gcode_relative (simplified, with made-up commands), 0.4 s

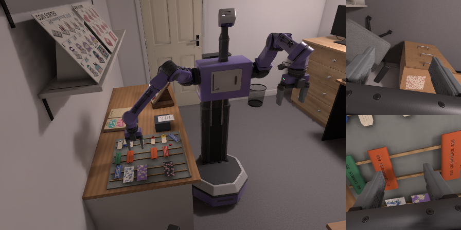R 350 -613 78, -1 0 -100, 1 100 0, 66. L 589 139 410, 0 0 -100, 0 100 0, 94. Base. Camera 1396 -439 884, -86 5 -51, 11 99 -8

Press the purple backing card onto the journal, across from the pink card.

T1 G91 G1 X85.8 Y17.2 Z-1.4 A0.0 B0.3 C0.4 S66.4
